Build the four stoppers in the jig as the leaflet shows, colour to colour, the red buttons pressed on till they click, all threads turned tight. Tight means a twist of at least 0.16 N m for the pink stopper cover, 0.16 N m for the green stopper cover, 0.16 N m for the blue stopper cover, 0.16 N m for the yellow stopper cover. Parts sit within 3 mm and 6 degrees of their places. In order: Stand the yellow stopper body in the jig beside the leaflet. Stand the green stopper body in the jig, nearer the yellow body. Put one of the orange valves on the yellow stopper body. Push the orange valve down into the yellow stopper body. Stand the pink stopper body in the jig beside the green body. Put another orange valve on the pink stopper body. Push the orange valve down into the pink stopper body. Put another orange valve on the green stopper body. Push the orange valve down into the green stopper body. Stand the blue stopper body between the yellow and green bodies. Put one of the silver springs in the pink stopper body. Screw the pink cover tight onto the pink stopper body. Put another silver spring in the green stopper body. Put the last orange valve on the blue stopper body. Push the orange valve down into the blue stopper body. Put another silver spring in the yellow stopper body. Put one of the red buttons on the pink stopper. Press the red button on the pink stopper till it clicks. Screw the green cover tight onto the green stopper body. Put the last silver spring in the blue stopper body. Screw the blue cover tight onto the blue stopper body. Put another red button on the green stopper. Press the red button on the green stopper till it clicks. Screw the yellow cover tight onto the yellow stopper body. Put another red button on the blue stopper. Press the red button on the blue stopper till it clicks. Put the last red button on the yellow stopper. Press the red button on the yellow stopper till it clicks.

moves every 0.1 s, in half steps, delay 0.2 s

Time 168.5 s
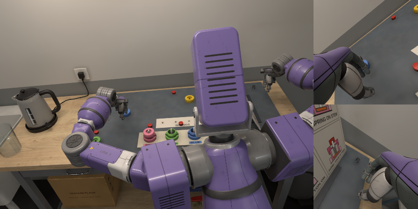C536 R624691512499600499515501599024t515527624i524566626m506566625r490540566e645644420 L434692485500600500491500400032t515477624i524430625m507430625r490460566e414649387

R493528594502498500500 L391526486
R494526570 L403522489
R498532546 L417528488
R501522524 L437530491
R500508508 L460528496
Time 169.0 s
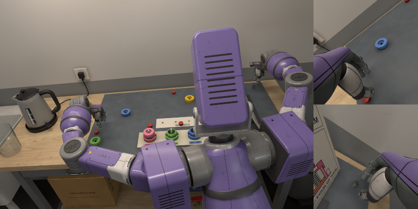C536 R621699542499600499513501599024t515527624i524566626m506566625r490540566e620646444 L401698481501600500491500400032t515477624i524430625m507430625r490460566e413652385

L480518497
hold
L500500500
hold
hold
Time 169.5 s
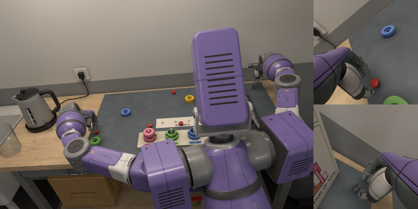C536 R621702545500600500513500599024t515527624i524566626m506566625r490540566e614649447 L391704480500600500490500400032t515477624i524430625m507430625r490460566e414655388

L506506498
L514514495
L512524497
L504528500t500498500i500502500m500502500
L500524500t500492500i500507500m500508500
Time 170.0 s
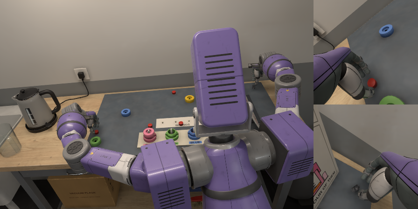C536 R621702545500600500513500599024t515527624i524566626m506566625r490540566e614649447 L393706479500600500491500400032t515477624i524430625m507430625r490460566e413656386

L500514500t500488500i500511500m500512500
L500506500t500494500i500506500m500505500
Lt500496499i500501500m500501499r500500499
L500504500t501491497i499501499m499503498r500500497
Lt501488496i499504498m499505497
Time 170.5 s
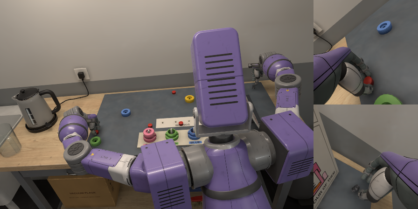C536 R621702545500600500513500599024t515527624i524566626m506566625r490540566e614649447 L393710479500600500491500400019t515471625i524437626m507437626r490460566e414658386

Lr500500497
Lt500488497i499507499m500507498r500500497
L500498500i499506499r500500497
L504480500i499506498r500500497
L510460497r500499497
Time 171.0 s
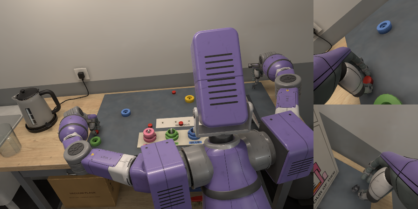C536 R621702545500600500513500599024t515527624i524566626m506566625r490540566e614649447 L393710479500600500491500400017t515469624i523437625m506437625r490460561e414658386

L530446492
L551446485
L577450478r500499498e484472461
L595456471
L609464468
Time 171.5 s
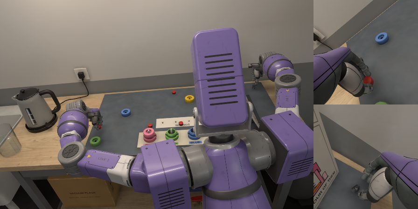C536 R621702545500600500513500599024t515527624i524566626m506566625r490540566e614649447 L401699477500600500491500400017t515469624i523438625m506437625r490459558e412654382

L614470468
L614474468
L614476468
L616482468498502498500
L614486468e505488518
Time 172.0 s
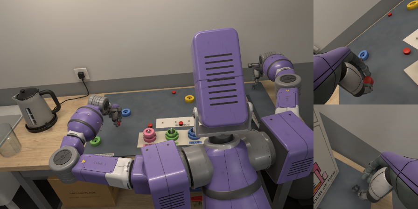C536 R621702545500600500513500599024t515527624i524566626m506566625r490540566e614649447 L431690468499600501491501400017t515469624i523438625m506437625r490458556e409650372

L605492473
R500500500 L591498475
R500500500500500498500 L571510480
L547518488
L524514493
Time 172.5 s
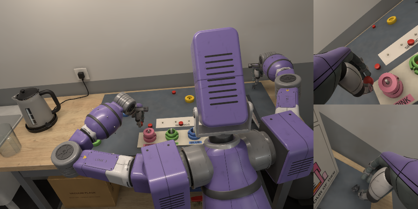C536 R621702545500600500513500599024t515527624i524566626m506566625r490540566e614649447 L457688461499600500490500400017t515469624i523438625m506437625r490458556e410648377

hold
L500500500
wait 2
L502504500
L504508500
L504512502
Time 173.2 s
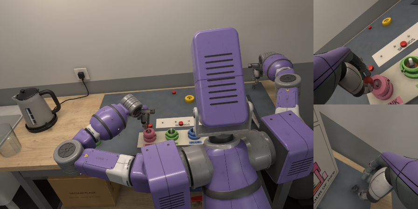C536 R621702545500600500513500599024t515527624i524566626m506566625r490540566e614649447 L464690459500600500490500401017t515469624i523438625m506437625r490458556e411649379

L504512502
L504510500
L504510500
L506510500
L506510502
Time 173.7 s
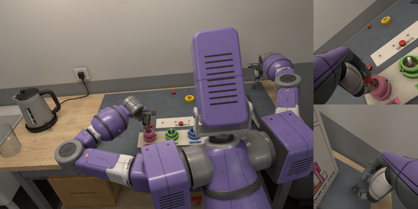C536 R621702545500600500513500599024t515527624i524566626m506566625r490540566e614649447 L465693459500600499490499400017t515469624i523438625m506437625r490458556e411650380

L504510502
L500512500
L500512500
L500510500
L500506500
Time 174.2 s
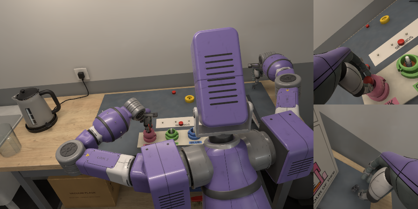C536 R621702545500600500513500599024t515527624i524566626m506566625r490540566e614649447 L466696459500600500490500401017t515469624i523438625m506437625r490458556e411651380

hold
hold
Lt500489497i499504499r499499500
Lt500495499i500502500m500503499r500499500
Lt500501500i500499500m500499500r500501500
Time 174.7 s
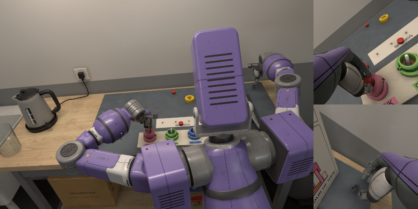C536 R621702545500600500513500599024t515527624i524566626m506566625r490540566e614649447 L466697459500600500490500401017t515469624i523438625m506437625r490458556e411652380

Lt500501500r501501500
Lt500501500i500498500m500498500
Lt500502500i500498500m500498500
Lt500504500i500496500m500496500
Li500498500
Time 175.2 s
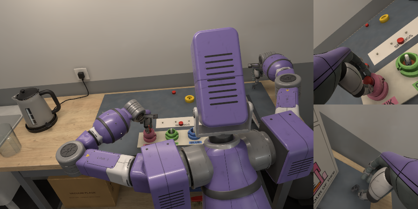C536 R621702545500600500513500599024t515527624i524566626m506566625r490540566e614649447 L466697459500600500490500401020t515471625i524436625m506436626r490458556e411652380

Lt500502500r499501505
Li500499500r499502507
Lr500501507
L500492500r500500505
L500480500r500500503
